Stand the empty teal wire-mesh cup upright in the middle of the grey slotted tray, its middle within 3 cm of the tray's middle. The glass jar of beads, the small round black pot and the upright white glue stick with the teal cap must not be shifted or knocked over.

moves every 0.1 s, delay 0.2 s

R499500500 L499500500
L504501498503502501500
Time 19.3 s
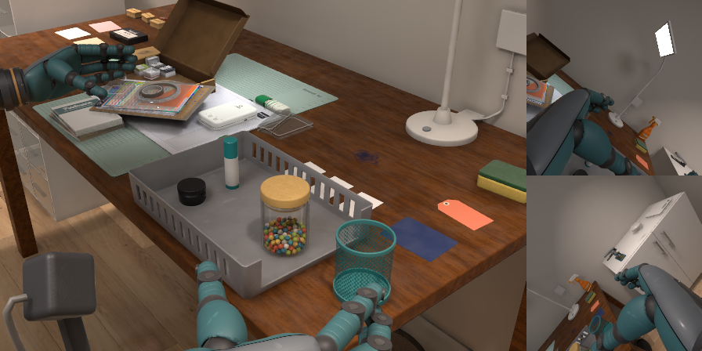C530 R500573334516516597598509482096t515488623i521606624m504606625r487607622l472604602e419610286 L438589483598511481479520404096t515512623i521394624m504394625r487393622l472396602e388642428

L511502494507504502500
L518502489511506503500
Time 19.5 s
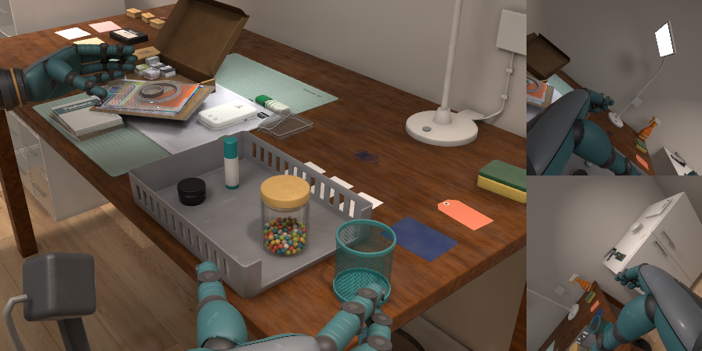C530 R500573334516516597598509482096t515488623i521606624m504606625r487607622l472604602e419610286 L439589483597512480478522405096t515512623i521394624m504394625r487393622l472396602e388642428

R499499500 L523503485514508504500
L526503483515509505500
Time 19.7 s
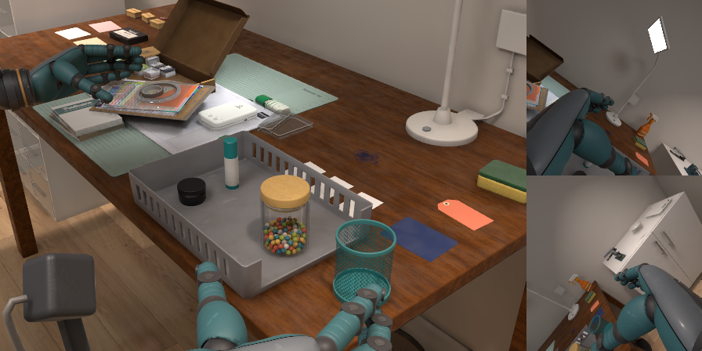C530 R500573334516516597598509482096t515488623i521606624m504606625r487607622l472604602e419610286 L443590481596516477473529408096t515512623i521394624m504394625r487393622l472396602e390642428

L527503483516509505500
L527502483516509505500
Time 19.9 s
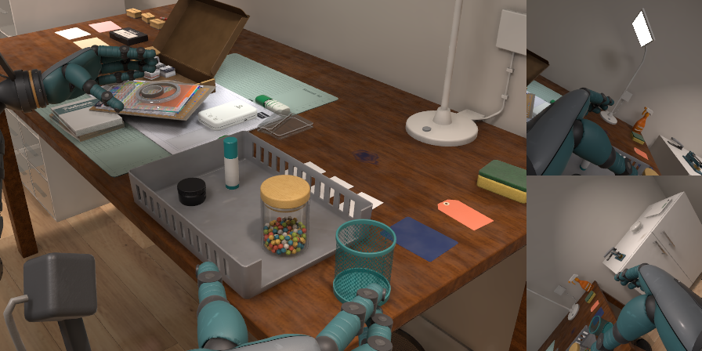C530 R500573334516516597598509482096t515488623i521606624m504606625r487607622l472604602e419610286 L447590478594521473467536412096t515512623i521394624m504394625r487393622l472396602e390642428

L527502482515509505500e510499507
L527503481516509505500e511499508
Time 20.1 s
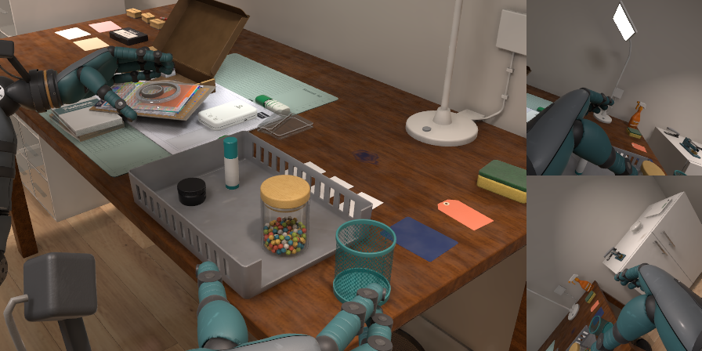C530 R500573334516516597598509482096t515488623i521606624m504606625r487607622l472604602e419609286 L455592473590530469458546422096t515512623i521394624m504394625r487393622l472396602e393642429

L527503481516509505500e510499509
L526503482516509505500
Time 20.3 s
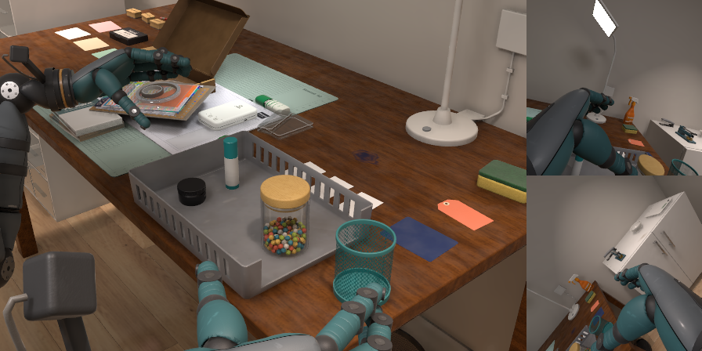C530 R500573334516516597598509482096t515488623i521606624m504606625r487607622l472604602e419609286 L460592469587535467452552429096t515512623i521394624m504394625r487393622l472396602e394641430

L526503482516509505500
L527503482516509505500
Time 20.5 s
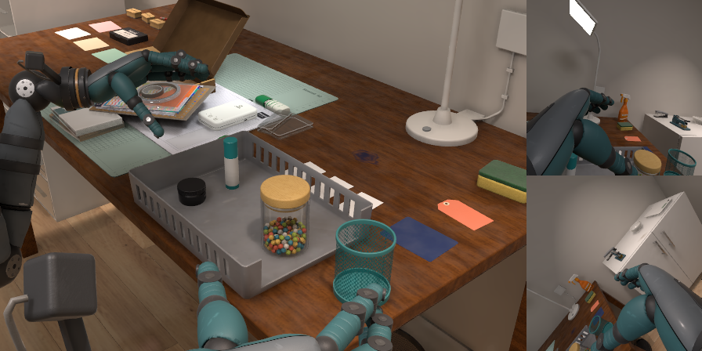C530 R500573334516516597598509482096t515488623i521606624m504606625r487607622l472604602e419609286 L467594464582545466443559442096t515512623i521394624m504394625r487393622l472396602e397641434

L527504482516509505500
L527504482515509505500
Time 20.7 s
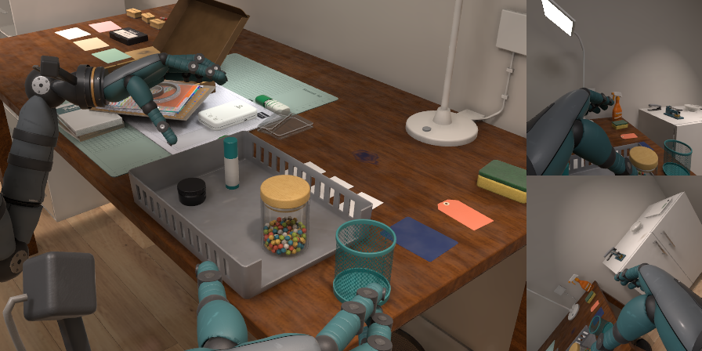C530 R500573334516516597598509482096t515488623i521606624m504606625r487607622l472604602e419609286 L472594461579551466439562451096t515512623i521394624m504394625r487393622l472396602e398641435

L527504482515509505500
L527504482516509505500
